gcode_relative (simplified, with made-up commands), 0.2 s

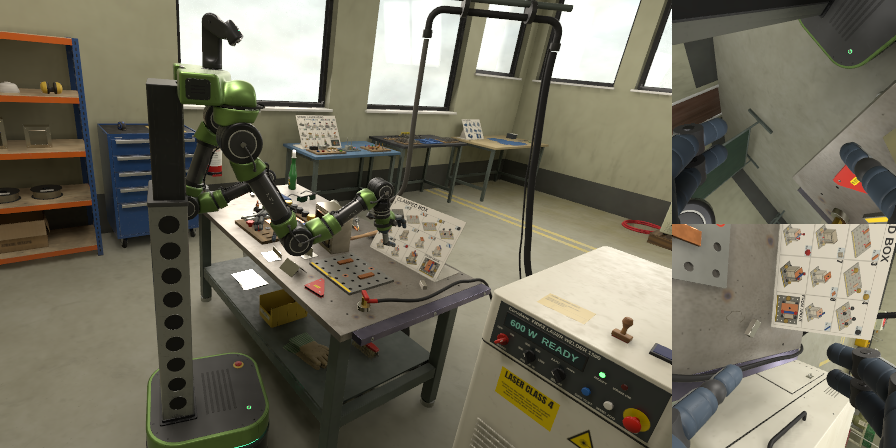R 700 -175 1022, 72 29 -64, 53 38 76, 67, tips 0 -42 146, 12 42 147, -12 42 147. L 252 97 942, -31 -66 -69, 68 35 -64, 89, tips 0 54 145, 12 -53 147, -12 -53 147. Base. Camera -119 -1437 1617, 38 85 -36, 93 -37 10

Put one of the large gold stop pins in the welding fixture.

T1 G91 G1 X16.2 Y2.0 Z9.8 A-7.1 B1.5 C14.3 S67.0
T2 G91 G1 X0.0 Y0.0 Z0.0 A0.0 B0.0 C0.0 S89.3
